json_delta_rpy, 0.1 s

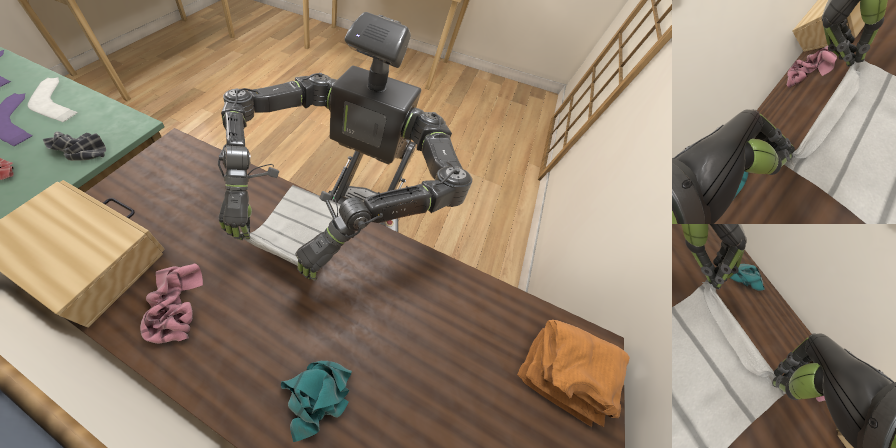R 657 -111 118, 12 7 -99, 88 45 14, 0, tips 17 38 125, 21 52 126, 4 50 126, -13 47 122, -28 49 109. L 659 106 119, 12 -7 -99, -88 46 -14, 0, tips 14 -44 123, 22 -50 126, 4 -46 126, -13 -47 122, -28 -49 109. Base. Camera 963 321 886, -51 -23 -83, -48 88 5

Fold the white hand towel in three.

{"right": {"position": {"x": 2.7, "y": -0.2, "z": -0.8}}, "left": {"position": {"x": 3.1, "y": -0.2, "z": -0.5}, "rotation": {"roll": 0.2, "pitch": -0.1, "yaw": 0.0}}}
